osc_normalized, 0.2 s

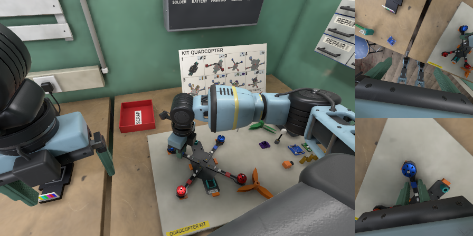R 492 -205 850, 0 1 -100, 60 -80 0, 22. L 360 68 1097, 0 0 -100, 0 -100 0, 110. Base. Head -25 43. Camera 163 -35 1369, 66 -31 -68, -42 -91 0

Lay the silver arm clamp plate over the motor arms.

[-0.031, -0.048, 0.126, 0.000, 0.001, -0.036, 0.61, 0.000, 0.000, 0.000, 0.000, 0.000, 0.000, -1.00, 0.000, 0.000, 0.000, 0.000, 0.000]
